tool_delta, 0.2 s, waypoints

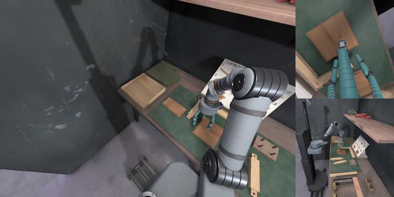R 362 687 315, 9 98 -17, -52 -10 -85, 81. Base. Camera 1591, 0 80 60, 100 0 0

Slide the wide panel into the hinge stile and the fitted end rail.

R519508507516493485516 B500500500
